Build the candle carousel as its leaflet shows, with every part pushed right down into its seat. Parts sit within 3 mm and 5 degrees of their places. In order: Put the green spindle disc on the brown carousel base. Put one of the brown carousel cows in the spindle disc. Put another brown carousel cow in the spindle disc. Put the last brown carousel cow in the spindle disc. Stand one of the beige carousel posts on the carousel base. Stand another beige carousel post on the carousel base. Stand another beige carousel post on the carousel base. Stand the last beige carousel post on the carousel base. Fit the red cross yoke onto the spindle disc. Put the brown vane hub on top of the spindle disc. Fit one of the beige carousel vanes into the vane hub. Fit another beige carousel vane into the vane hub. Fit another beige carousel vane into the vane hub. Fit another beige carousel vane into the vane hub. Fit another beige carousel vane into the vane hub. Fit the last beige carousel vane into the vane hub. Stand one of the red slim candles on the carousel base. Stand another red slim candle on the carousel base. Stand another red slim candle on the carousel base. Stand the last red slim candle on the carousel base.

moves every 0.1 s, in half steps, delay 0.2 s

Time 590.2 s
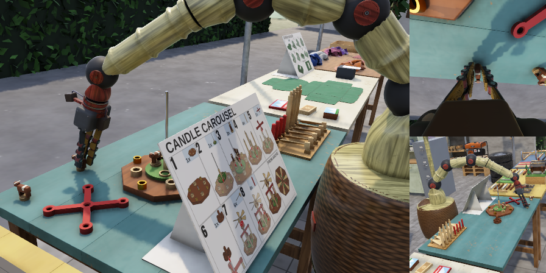C522 R414616483470595511464500407016e528502460

R501498503
hold
hold
R502474501500502500500
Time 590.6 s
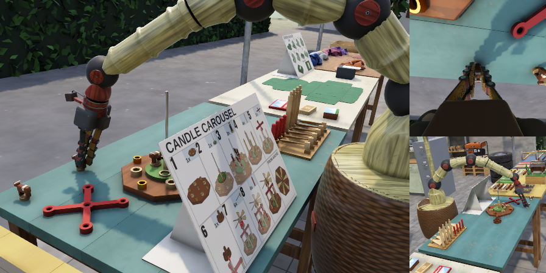C522 R414616483470595511464500407013e528502460

R502446501500504500500
R502412501502506501500
R508398503500510500500
R510386501500512500500
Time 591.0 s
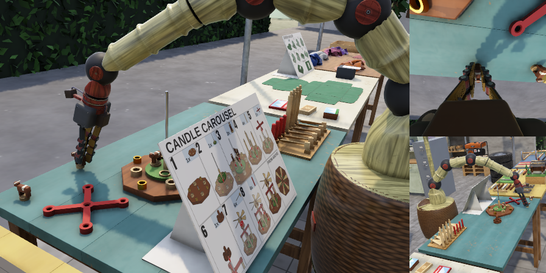C522 R413612483469594512463500407013e529499460

R516384501498512499500
R528386499500512500500
R540390499501514498500
R556396497501514498500
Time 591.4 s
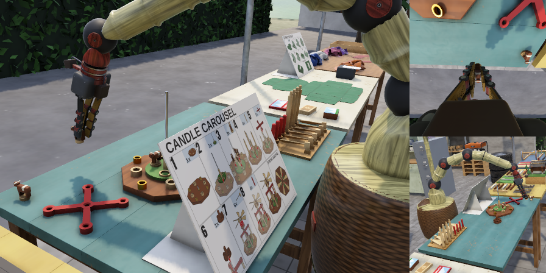C522 R415591483470594514456499410013e534488459

R567404495499514497500
R580414495498512499500
R589422494500512500500
R597430494501512498500
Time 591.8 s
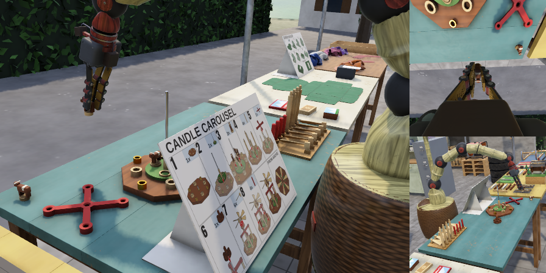C522 R425571482471594517448499414013e545474456

R602438492499514497500
R602446492499514497500
R604448492499514497500
R606450493499512497500
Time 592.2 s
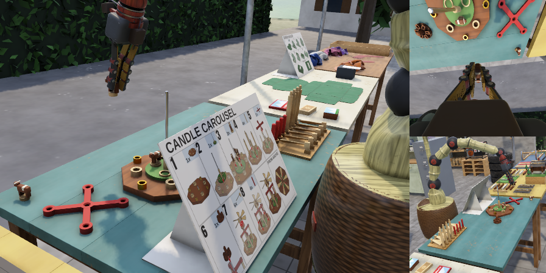C522 R444557480472594519441499419013e563461454

R608450492499512497500
R610458492499512497500
R611472490501514498500
R608502492501514498500
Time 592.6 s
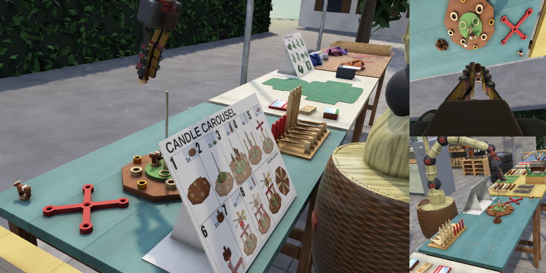C522 R464547479473594521434498425013e583451451

R600534491499514496500
R575570496499512496500
R549594497499512497500
R525608500500512500500
